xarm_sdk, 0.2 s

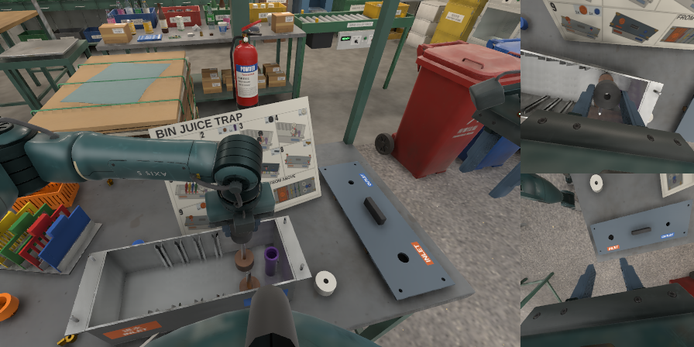R 382 -329 316, 0 0 -100, 97 26 0, 44. L 386 51 154, 17 6 -98, 27 -96 -1, 45. Base. Camera 112 2 572, 72 3 -69, 3 -100 0
right.set_servo_cartesian([382.2, -328.7, 315.9, 179.9, 0.3, 104.9])
right.set_gripper_position(342)
left.set_servo_cartesian([386.4, 51.3, 153.6, -179.3, -10.1, 15.4])
left.set_gripper_position(345)
base.move(0.0, 0.0, 0.0)

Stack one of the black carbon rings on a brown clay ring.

right.set_servo_cartesian([382.0, -328.3, 316.1, 179.8, 0.3, 104.9])
left.set_servo_cartesian([385.4, 49.4, 137.6, -180.0, -9.9, 15.0])
left.set_gripper_position(255)
base.move(0.1, 0.1, 0.0)
